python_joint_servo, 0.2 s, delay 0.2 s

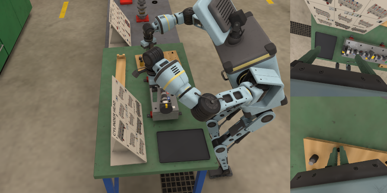R joints 102 65 -86 79 -95 80 75, 526 -499 33, 0 -1 -100, -87 -49 0, 9. L joints 130 32 -73 80 -83 115 -130, 550 212 338, 0 0 -100, 0 -100 0, 110. Torso joints 405. Base. Camera 618 1098 1229, -2 -69 -72, -100 7 -4
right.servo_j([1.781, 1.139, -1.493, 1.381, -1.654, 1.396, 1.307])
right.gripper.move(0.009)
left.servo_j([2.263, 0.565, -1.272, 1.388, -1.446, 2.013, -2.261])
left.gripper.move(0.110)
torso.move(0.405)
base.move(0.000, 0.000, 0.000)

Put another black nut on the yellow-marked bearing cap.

right.servo_j([1.846, 1.157, -1.459, 1.414, -1.644, 1.493, 1.298])
right.gripper.move(0.000)
